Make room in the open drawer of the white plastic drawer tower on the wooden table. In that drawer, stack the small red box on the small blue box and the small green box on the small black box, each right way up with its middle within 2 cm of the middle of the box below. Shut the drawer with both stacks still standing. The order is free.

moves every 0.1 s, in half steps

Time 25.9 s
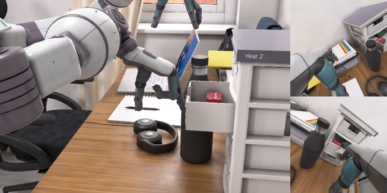C520 R511590483510599497596490473073t522493653i522618656m509554593e444545382 L526551574500600500401500515119t522514652i530370654m506370654e440563649

R572510489496500483500i500506498
R572510489496500483500i500508497e505502507
R572510489496500483500e505506505
R570508489498498486500i499509496e507508509
R564508490497500490500i499509496
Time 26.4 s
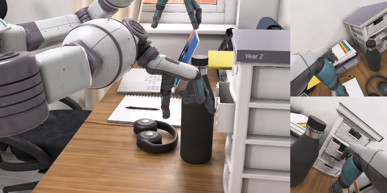C520 R532593480522597493594477474074t522493653i521620655m509554593e447547384 L526551574500600500401500515119t522514652i530370654m506370654e440563649

R552502490499500492500i500509496
R537502495i500510495
R525498495i500510495
R520498499i500508495
R512500500i500505498
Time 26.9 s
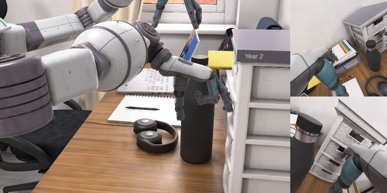C520 R539593479525597493593474474077t522493653i521626652m509554593e448548386 L526551574500600500401500515119t522514652i530370654m506370654e440562649

Ri501506499
Ri501505500
Ri501504500
R502500498i501503500
R492498499i501502500
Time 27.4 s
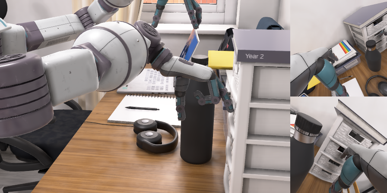C520 R540593479525596493593474474077t522493653i521627653m509554593e448548386 L526551574500600500401500515119t522514652i530370654m506370654e440563649

R473494503i501501500
R455482504501500504500i501498501
R441466503503500510500i500496502
R440452494504500517500i500496501
R445444487505500523500
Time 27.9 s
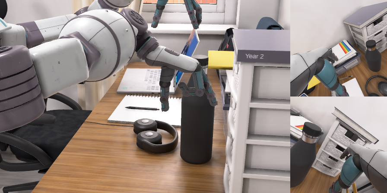C520 R528586479518598495595481474076t522493653i522624654m509554593e445545383 L526551574500600500401500515119t522514652i530370654m506370654e440563649

R458446485505500523500
R469454488504500519500
R479474491502500514500
R490486497
hold
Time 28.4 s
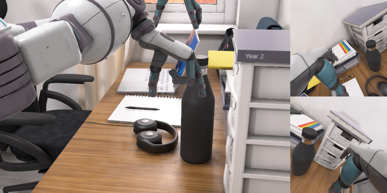C520 R521578477507600498596493474076t522493653i522623654m509554593e442540381 L526551574500600500401500515119t522514652i530370654m506370654e440563649

hold
hold
hold
hold
hold
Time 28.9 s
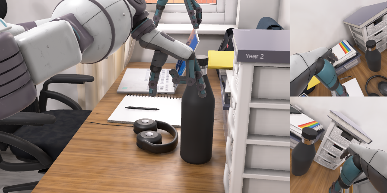C520 R521578477507600498596493474076t522493653i522623654m509554593e442540381 L526551574500600500401500515119t522514652i530370654m506370654e440563649

hold
hold
hold
